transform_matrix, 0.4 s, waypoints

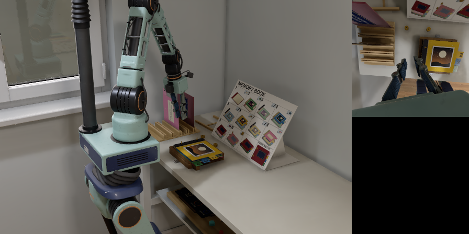R 381 250 162, 17 2 -99, 33 -94 3, 26. Base. Camera -582 -1499 954, 44 82 -37, 88 -48 -1
matrix: 0.929 0.328 0.170 0.381 0.329 -0.944 0.023 0.250 0.168 0.034 -0.985 0.162; gripper: 0.026
base: 0.000 0.000 0.000

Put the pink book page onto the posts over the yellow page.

matrix: 0.701 0.703 0.118 0.364 0.704 -0.709 0.041 0.335 0.113 0.055 -0.992 0.208
